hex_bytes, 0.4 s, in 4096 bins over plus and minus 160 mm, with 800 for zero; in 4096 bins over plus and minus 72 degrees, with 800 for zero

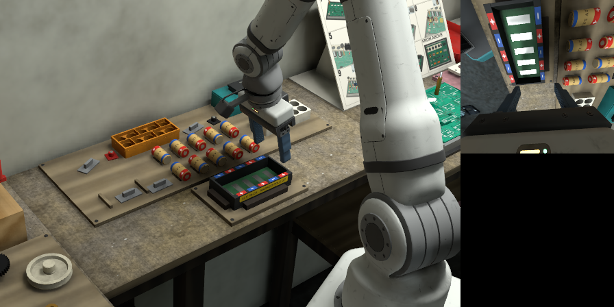R 121 785 1184, 20 97 14, -61 1 79, 70. Camera 848, 3 56 83, 100 -5 0

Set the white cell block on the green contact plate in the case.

472B688898268AB8035B9
